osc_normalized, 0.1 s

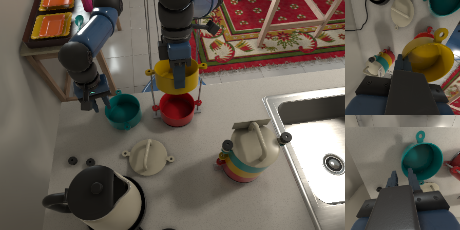R 602 -248 99, 0 0 -100, -31 95 0, 30. L 636 11 256, 28 3 -96, -95 -11 -28, 4. Base. Camera 1016 2 724, -51 -2 -86, 1 100 -3

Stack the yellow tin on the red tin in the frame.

[-0.001, 0.000, -0.056, 0.000, 0.000, 0.000, 0.36, 0.002, 0.000, -0.043, -0.004, 0.058, 0.000, 1.00, 0.000, 0.000, 0.000]
